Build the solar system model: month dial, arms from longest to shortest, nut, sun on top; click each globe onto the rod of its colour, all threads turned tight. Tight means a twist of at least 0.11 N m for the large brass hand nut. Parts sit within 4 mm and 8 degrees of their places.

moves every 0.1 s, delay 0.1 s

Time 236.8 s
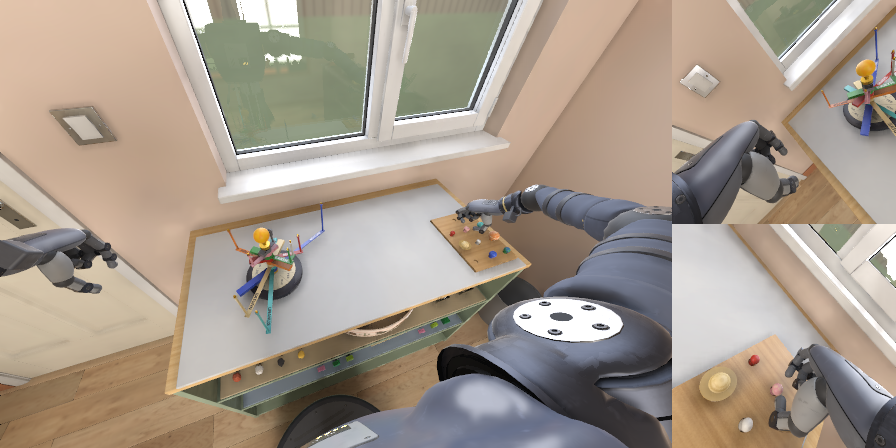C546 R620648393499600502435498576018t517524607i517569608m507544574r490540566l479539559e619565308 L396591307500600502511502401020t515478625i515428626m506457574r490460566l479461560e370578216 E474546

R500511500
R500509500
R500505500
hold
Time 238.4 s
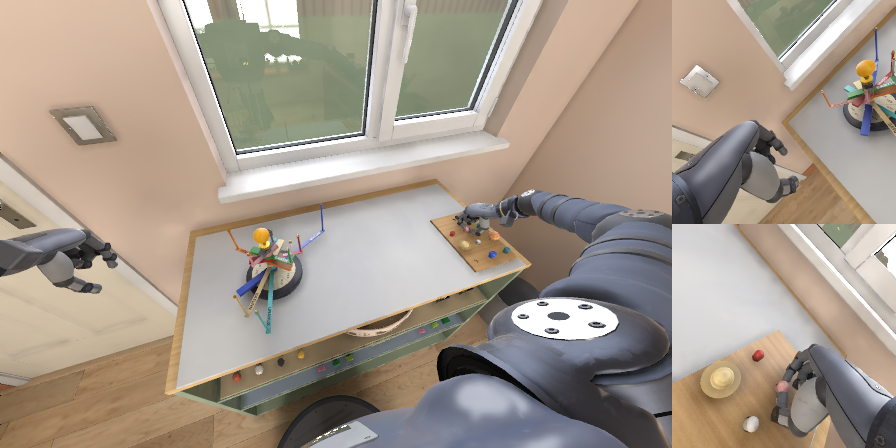C546 R620653393499600502435498576006t517530606i518560607m507544574r490540566l479539559e618568309 L396591307500600502511502401020t515478625i515428626m506457574r490460566l479461560e370578216 E474546

R499489500t501506498i501494497m500500497r500500497
R496480499t500507498i501492497m500500497r500500497l501501498
R480476494500499500500t500507497m500500497r500500497l500500498
R461477488500497500500m500500497r500500497l500500498
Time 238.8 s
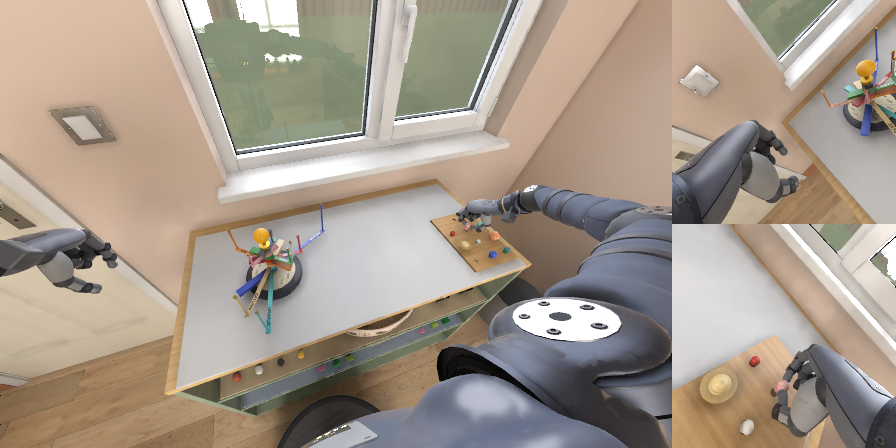C546 R616646392499600502435498576004t518532606i518559608m507544569r491540561l479540555e621562306 L396591307500600502511502401020t515478625i515428626m506457574r490460566l479461560e370578216 E474546

R451480484500494500500m500500497r500500497l500500498
R449482484500492500500
R448484485500491501500i502491496m500500497r500501498l500501498
R447485485499491501500
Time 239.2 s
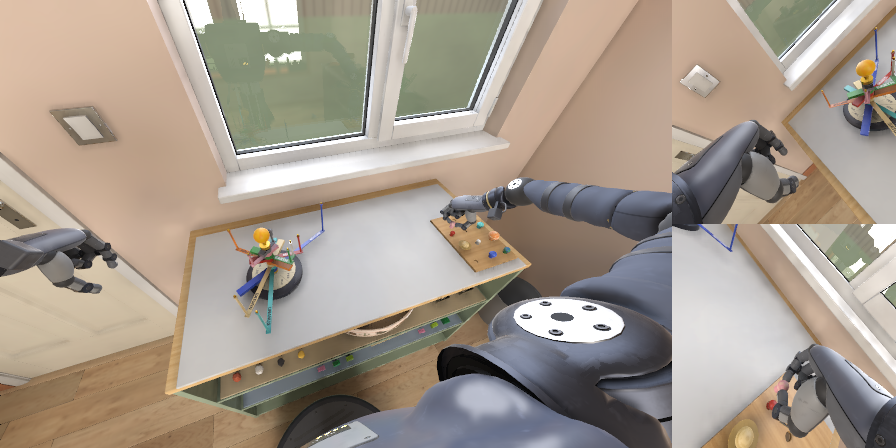C546 R598639386499600502429498570004t518533606i518559608m507544566r491540559l479540553e624556301 L396591307500600502511502401020t515478625i515428626m506457574r490460566l479461560e370578216 E474546

R447486484499490500500
R447486484500490500500i501491495m500501498r499501499l500501499
R448486484500490501500
R448486484500490501500
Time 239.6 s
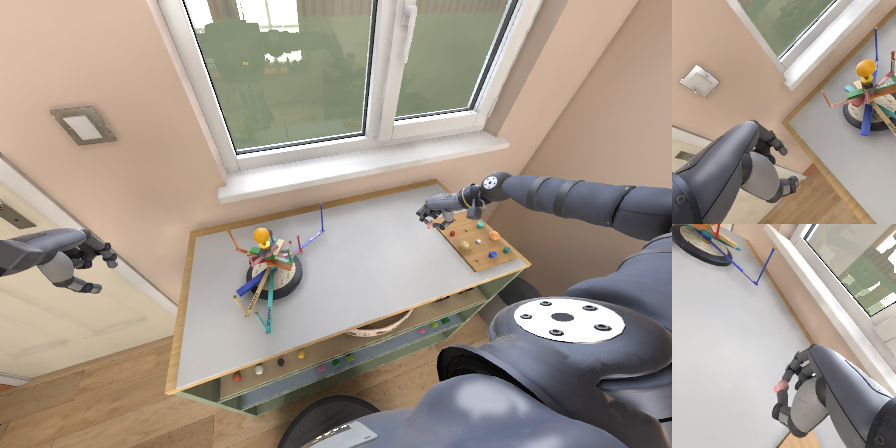C546 R572632378499600502418498557005t518532606i518559608m507545563r490541557l478541551e625553300 L396591307500600502511502401020t515478625i515428626m506457574r490460566l479461560e370578216 E474546

R448486484500490500500r500501499l500501499
R448486484500490500500
R448486484499490501500
R447486484499491501500
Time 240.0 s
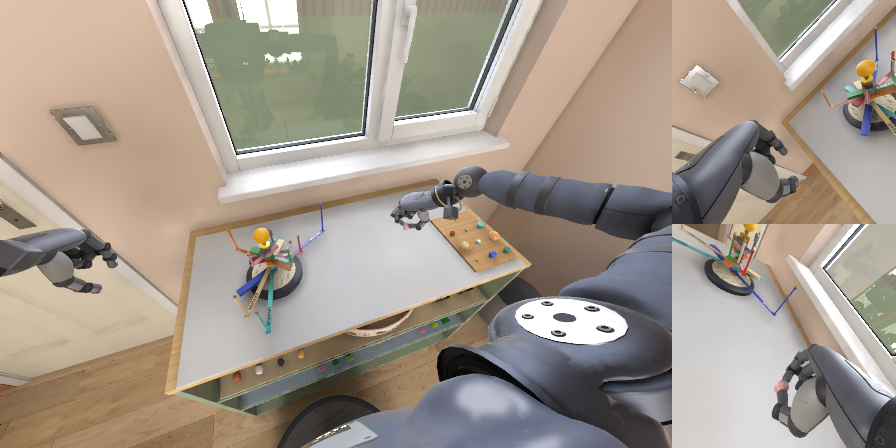C546 R552626372498600501411498546005t518532606i518559608m507545563r490542556l478542551e623556302 L396591307500600502511502401020t515478625i515428626m506457574r490460566l479461560e370578216 E474546

R447486484500491500500
R448486484500490500500
R448486485500490501500e481517524
R448486485500490501500e476515527
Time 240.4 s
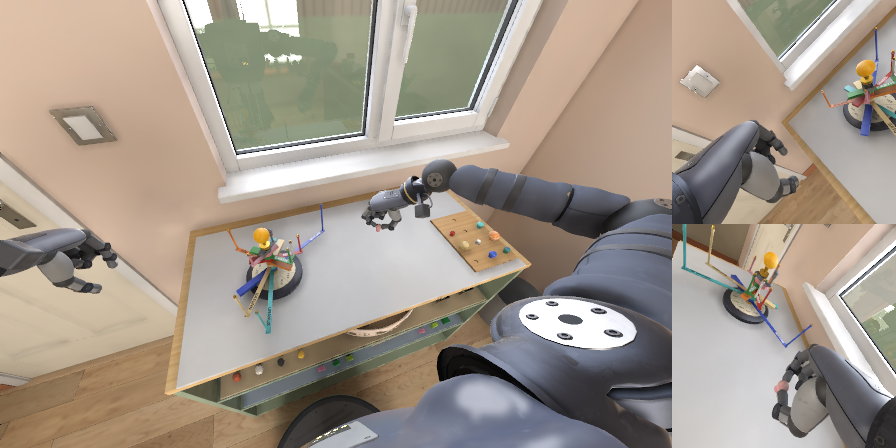C546 R530620365498600501406498533005t518532606i518559608m507545563r490542556l478542551e618563310 L396591307500600502511502401020t515478625i515428626m506457574r490460566l479461560e370578216 E474546

R448486484500490500500
R448486484500490500500
R448486484500490500500
R448486484500491500500
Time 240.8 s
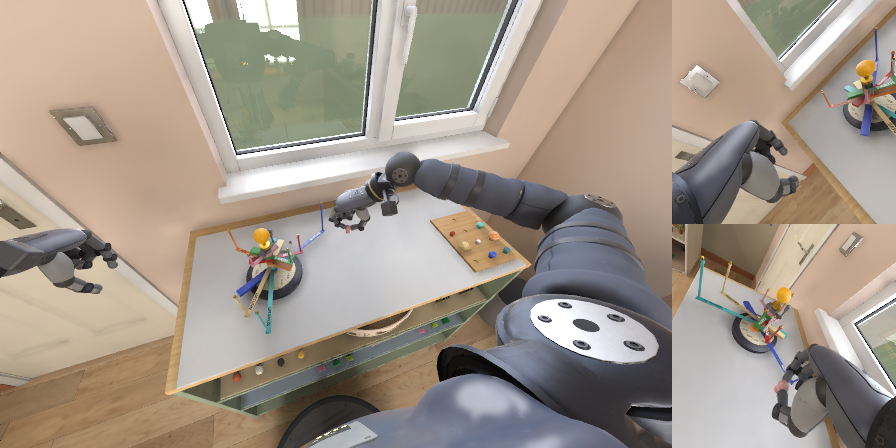C546 R504614357498600501401498516005t518532606i518559608m507545563r490542556l478542551e602572325 L396591307500600502511502401020t515478625i515428626m506457574r490460566l479461560e370578216 E474546

R448486484500491501500
R448486484500490501500
R448486483500490500500e452503524
R447486483500490500500
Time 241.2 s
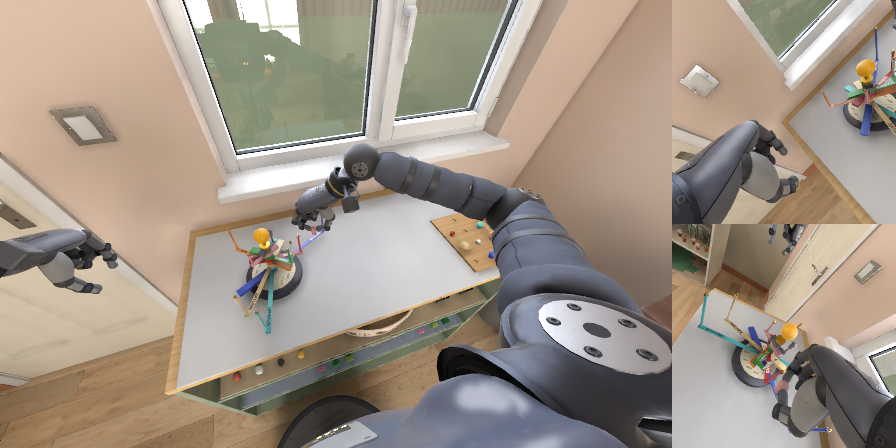C546 R484608351498600500400498504005t518532606i518559608m507545563r490542556l478542551e588576333 L396591307500600502511502401020t515478625i515428626m506457574r490460566l479461560e370578216 E474546

R447487484500491500500
R447490484500491500500
R447493484500491501500
R448498484500492501500
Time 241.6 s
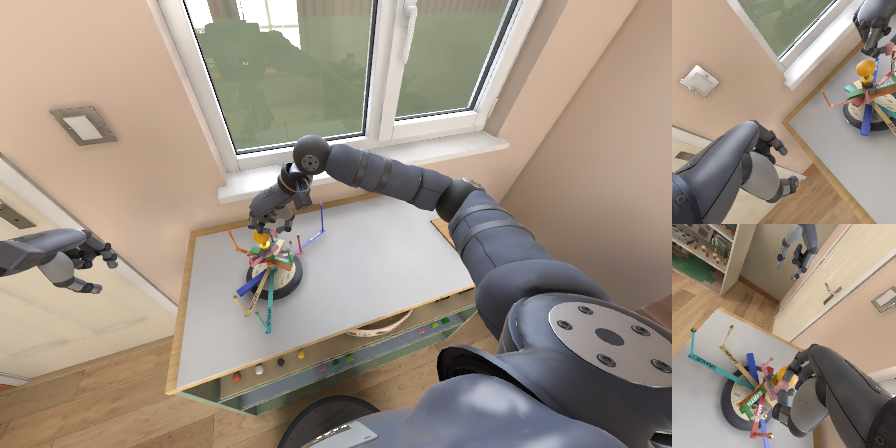C546 R458603343498600499401498488005t518532606i518559608m507545563r490542556l478542551e559576342 L396591307500600502511502401020t515478625i515428626m506457574r490460566l479461560e370578216 E474546

R454508485500495500500
R462518488501497500500e466505498
R478521493e482507497
R493518497500500501500e496509497
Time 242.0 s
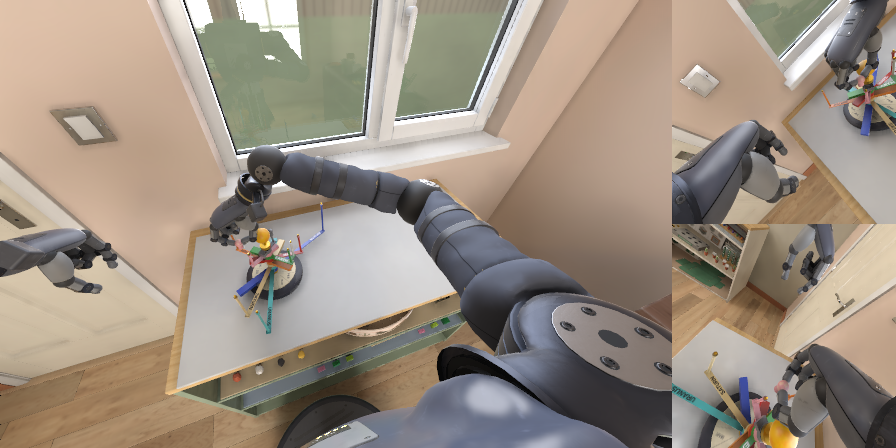C546 R443608338499600500402499482005t518532606i518559608m507545563r490542556l478542551e545577342 L397591307500600502511502401020t515478625i515428626m506457574r490460566l479461560e371578216 E474546

R500511500e501507498
Re502501500
hold
hold
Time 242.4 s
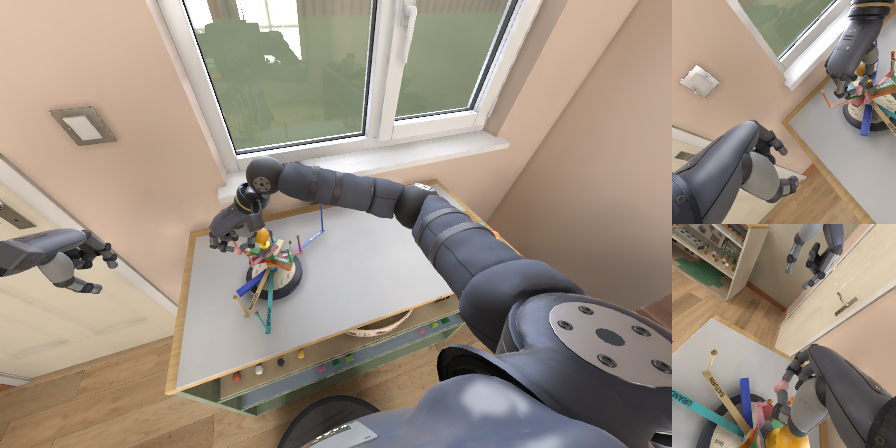C546 R442612338498600500402498483005t518532606i518559608m507545563r490542556l478542551e544580341 L396591307500600502511502401020t515478625i515428626m506457574r490460566l479461560e370578216 E474546

R506500501
R512500502
R512501502
R508502502
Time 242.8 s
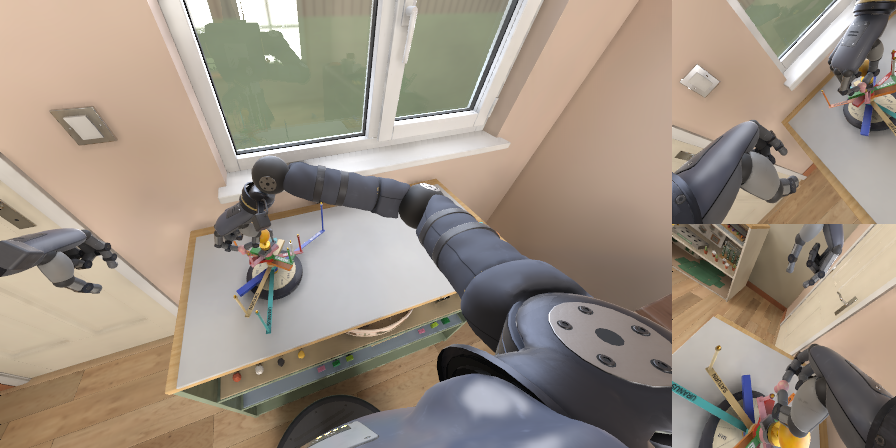C546 R445612338498600500402498483005t518532606i518559608m507545563r490542556l478542551e547580342 L396591307500600502511502401020t515478625i515428626m506457574r490460566l479461560e370578216 E474546

R504504501t501506498r500501499
R501505500
R499505498
R498505498
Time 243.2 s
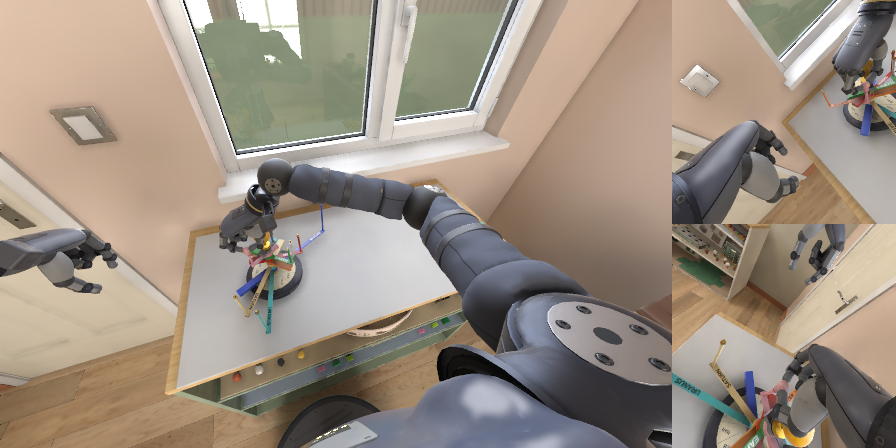C546 R447614338498600500402498483005t518532607i518559608m507545563r490543556l478542551e549581341 L396591307500600502511502401020t515478625i515428626m506457574r490460566l479461560e371578216 E474546

R499503498
hold
hold
hold
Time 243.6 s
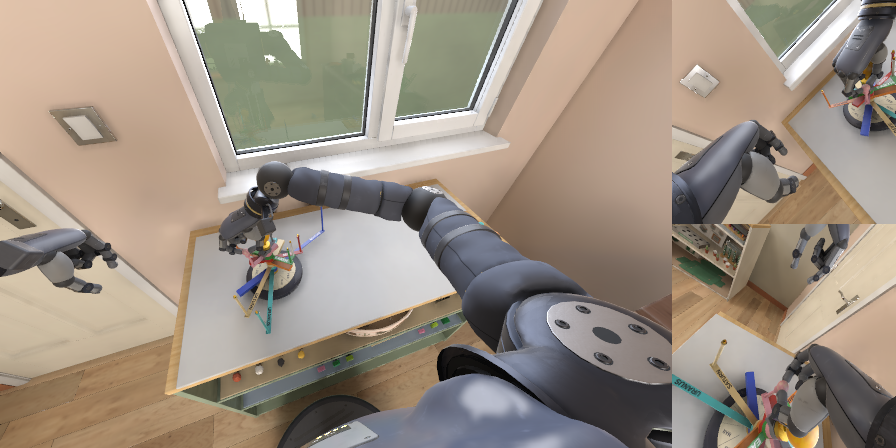C546 R446615338498600500402498483005t518532607i518559608m507545563r490543556l478542550e548581341 L396591307500600502511502401020t515478625i515428626m506457574r490460566l479461560e370578216 E474546

R501499501
R502498502t500505497i501493496
Rt500502499i500498499
Rt500499500i500501500
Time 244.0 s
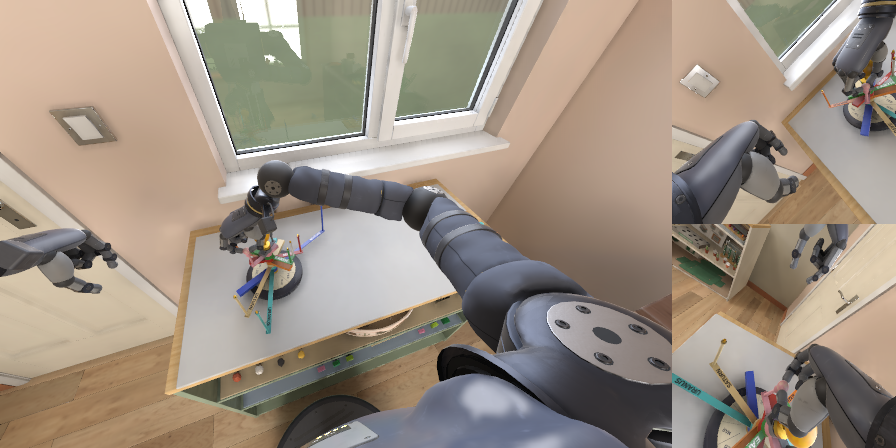C546 R447614338498600500402498483005t518532607i518559608m507545563r490543556l478542550e549581341 L396591307500600502511502401020t515478625i515428626m506457574r490460566l479461560e370578216 E474546

Rt500497500i500502500
Rt500496501i500502500
Rt500498500
R500499500
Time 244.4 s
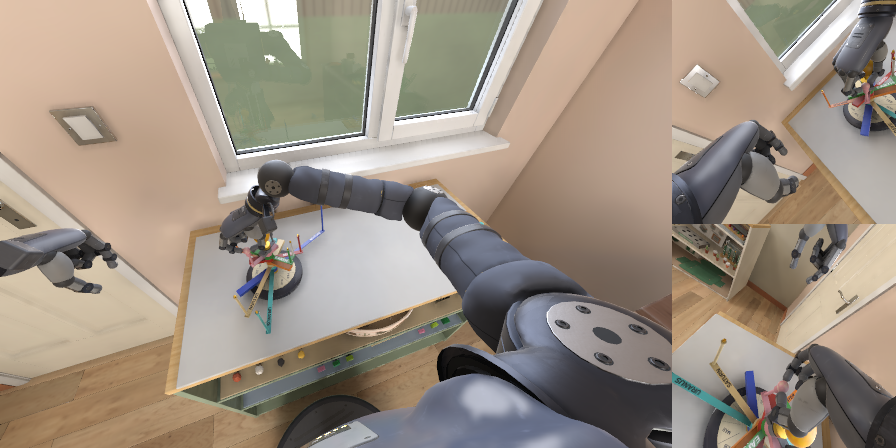C546 R447614338498600500402498483010t518528608i518562608m507545563r490543556l478542550e549581341 L396591307500600502511502401020t515478625i515428626m506457574r490460566l479461560e370578216 E474546

R500495500t500502499i500502499m500499505r500498504l500498504
R500491500t500505499i501495499m499499512r500497511l501497509
R500491500t500506499r500498510
R500494500i500495500
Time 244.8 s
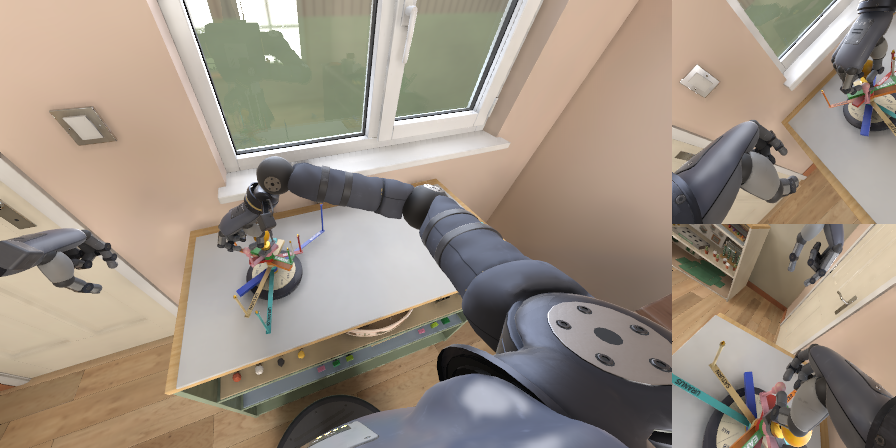C546 R446612338498600500402498483004t518533606i519559608m506543573r490540565l479539558e548580342 L396591307500600502511502401020t515478625i515428626m506457574r490460566l479461560e370578216 E474546

R500497500i500495500
Ri500495500
Rt500502500i501495500
Rt500503500i501496499
